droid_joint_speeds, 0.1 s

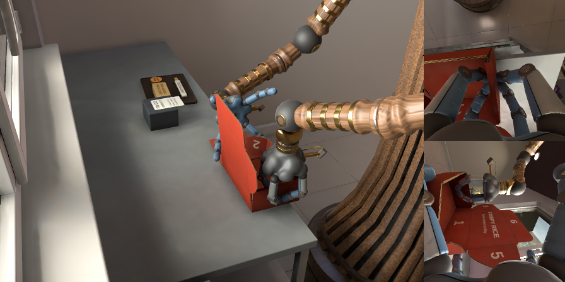R joints 67 28 -89 68 135 -80 -67, 595 -90 941, 6 98 19, 70 -17 69, 195, tips 0 -137 159, 138 0 162, 0 138 162, -139 0 162. L joints 40 72 -121 101 65 -62 20, 578 128 826, 0 -6 -100, -62 78 -4, 11, tips 0 17 171, 15 -2 170, 1 -13 170, -16 4 171. Torso joints 478. Base. Camera 1089 982 1675, -28 -78 -56, -94 33 0

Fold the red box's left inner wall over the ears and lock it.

[0.06, 0.17, -0.12, -0.07, 0.19, -0.07, -0.06, 0.00, 0.000, 0.000, 0.000, 0.000, 0.000, 0.000, 0.000, 0.000, 0.000, 0.000, 0.000, 0.000, 0.00, 0.00, 0.00, 0.00, 0.00, 0.00, 0.00, 1.00, 0.000, 0.000, 0.000, 0.000, 0.000, 0.000, 0.000, 0.000, 0.000, 0.000, -0.011, 0.000, 0.001, 0.000, 0.000, 0.00]
